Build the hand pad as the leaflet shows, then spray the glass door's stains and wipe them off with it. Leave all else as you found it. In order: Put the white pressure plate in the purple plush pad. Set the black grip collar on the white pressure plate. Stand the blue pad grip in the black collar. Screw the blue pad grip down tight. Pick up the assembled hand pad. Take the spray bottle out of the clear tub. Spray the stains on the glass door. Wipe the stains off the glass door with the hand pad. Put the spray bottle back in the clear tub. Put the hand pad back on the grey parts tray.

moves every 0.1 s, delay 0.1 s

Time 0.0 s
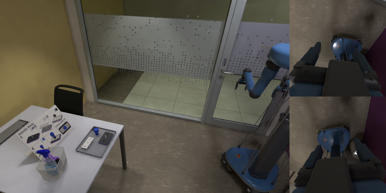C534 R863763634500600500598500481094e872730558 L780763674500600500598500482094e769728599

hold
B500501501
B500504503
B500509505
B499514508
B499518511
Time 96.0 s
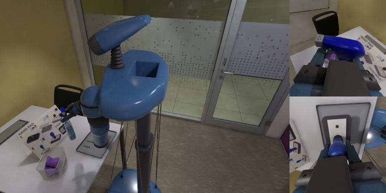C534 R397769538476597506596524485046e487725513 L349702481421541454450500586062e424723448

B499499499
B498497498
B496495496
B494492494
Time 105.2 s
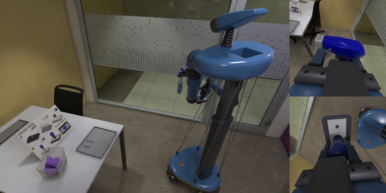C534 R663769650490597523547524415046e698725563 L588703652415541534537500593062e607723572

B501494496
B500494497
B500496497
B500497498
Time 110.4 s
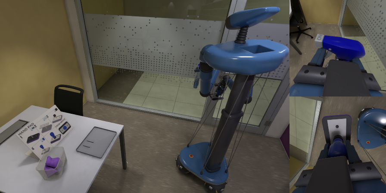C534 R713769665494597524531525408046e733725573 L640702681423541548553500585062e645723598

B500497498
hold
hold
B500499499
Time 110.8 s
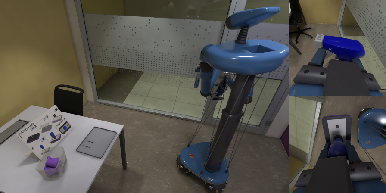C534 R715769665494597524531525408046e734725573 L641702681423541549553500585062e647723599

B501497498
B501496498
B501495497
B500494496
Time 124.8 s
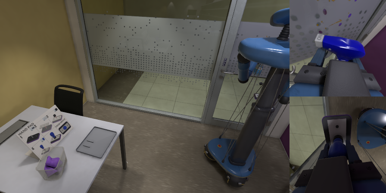C534 R843769662505597524488525404046e822725571 L846680720576541550555500416062e761713651

L516483467500531499500
L510483465500531500500
L504483464500532500500
L498484463500531500500
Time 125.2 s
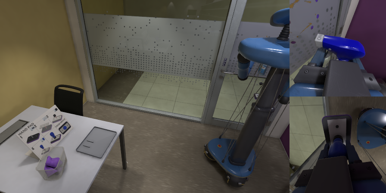C534 R843769662505597524488525404046e822725571 L851673705591540510511500401062e762708659

L494485465500528500500
L491486470500525500500
L492490478500519500500
L494493485500512500500
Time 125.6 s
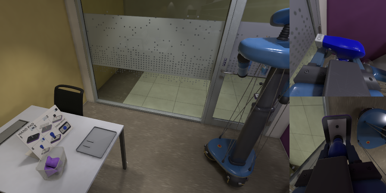C534 R843769662505597524488525404046e822725571 L849668694589540480478500402062e762705663

L497496492500506500500
hold
L499500499
hold
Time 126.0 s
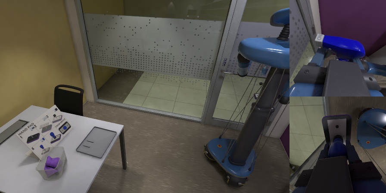C534 R843769662505597524488525404046e822725571 L848667691588540473471500404062e763703665

L499499499
hold
hold
L500498498
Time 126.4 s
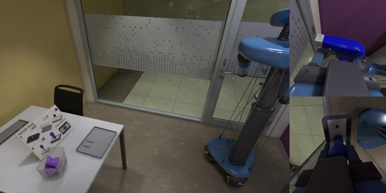C534 R843769662505597524488525404046e822725571 L848668691588540473471500404062e763703665

hold
hold
hold
L499499500500500500490
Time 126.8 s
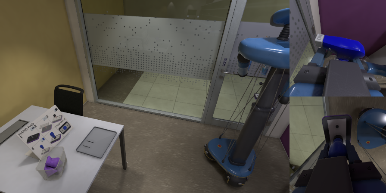C534 R843769662505597524488525404046e822725571 L848667691588540473471500404062e763703665

L499499500500500500490
L499499499500500500490
L500499499
L500499500500500500490
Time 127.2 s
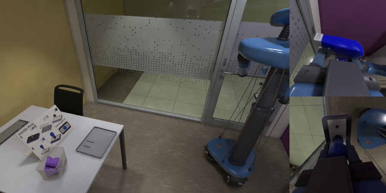C534 R843769662505597524488525404046e822725571 L848667691588540473471500404055e763703665

L500499500500500500490
L499499499
hold
hold
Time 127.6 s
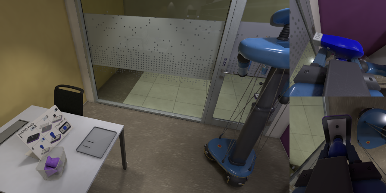C534 R843769662505597524488525404046e822725571 L848667691588540473471500404051e763703665

hold
hold
L500499500500500500492
hold
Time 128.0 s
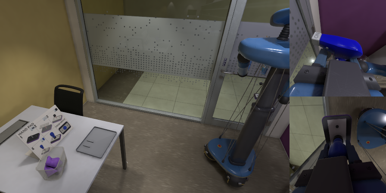C534 R843769662505597524488525404046e822725571 L848667691588540473471500404050e763703665

L499499499500500500504
hold
hold
hold
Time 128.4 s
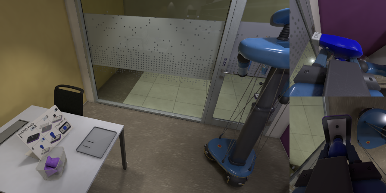C534 R843769662505597524488524404046e822725571 L848667691588540473471500404050e763703665

hold
hold
L500511500501500500513
L501524500
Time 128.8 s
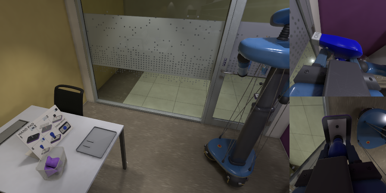C534 R843769662505597524488525404046e822725571 L848669691587541473471500404066e762704664

L501533499500500500500
L500538499
L500542499
L501542499
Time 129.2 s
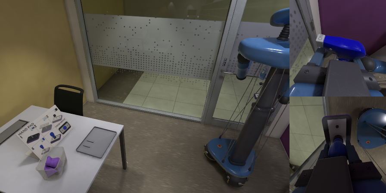C534 R843769662505597524488524404046e822725571 L848684691588540473471500404065e759710659

L501541499
L500539499500500501497
L500530499
L500520500
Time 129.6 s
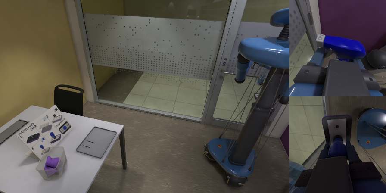C534 R843769662505597524488525404046e822725571 L849703690587541473471500404065e753717652

L500509500
hold
L499499499
hold
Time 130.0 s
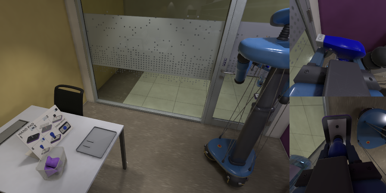C534 R843769662505597524488525404046e822725571 L849706691587541473471500404064e752717651

hold
hold
L499499500500500500490
L500499500500500500490
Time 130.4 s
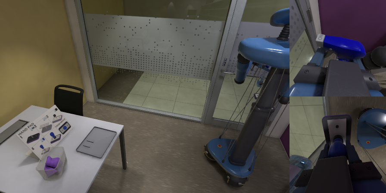C534 R843769662505597524488525404046e822725571 L849706691587541473471500404064e752717651

L500499500500500500490
L500498499500500500490
L499499499500501500490
L499499499500501500490
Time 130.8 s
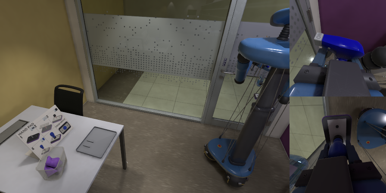C534 R843769662505597524488525404046e822725571 L849706690587541473470500405056e752717651

L499499500500500500490
L500499500500500500490
L500499500500500500490
hold
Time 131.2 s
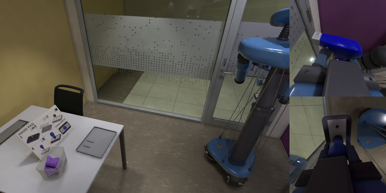C534 R843769662505597524488525404046e822725571 L849706691587541473470500405050e752717651

L499499499500500500493
hold
L499499499500500500504
hold
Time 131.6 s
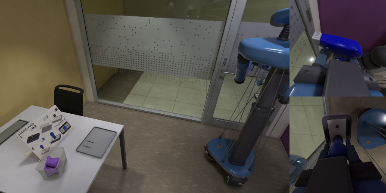C534 R843769662505597524488525404046e822725571 L849706691587541473470500405050e752717651

hold
hold
hold
L511495496500500500513
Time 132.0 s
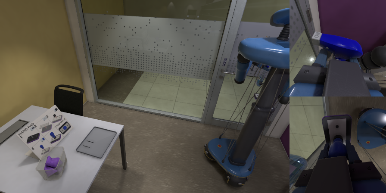C534 R843769662505597524488525404046e822725571 L849706690587541473470500405050e752717651

L523490493
L532485491
L537483489
L539483488
